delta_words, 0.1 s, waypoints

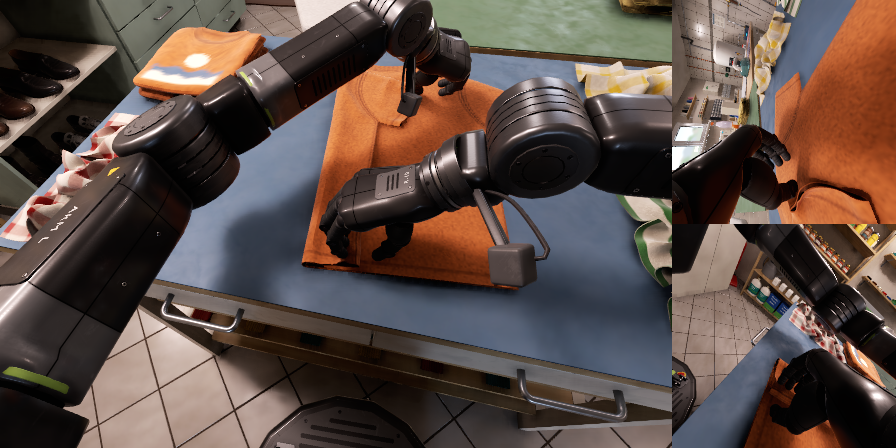R 22 354 198, -12 99 2, -98 -12 15, 30, tips 15 25 124, 21 69 126, 4 69 125, -12 70 121, -28 72 109. L 167 355 536, -2 82 57, -100 1 -6, 27, tips 15 -26 124, 21 -68 125, 4 -68 125, -12 -69 122, -28 -71 109. Base. Head 9 46. Camera 1240, -2 83 56, 100 3 0

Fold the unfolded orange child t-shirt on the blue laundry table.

R right 15 down 1 near 3 tipnear 1 tipright 2 open 2t500499500i500500500m500499500r500500500l500501500 L right 14 up 1 near 3 cw 1 tipright 1 open 2t500500500i500499500m500499500r500499500 B500500500 E499500
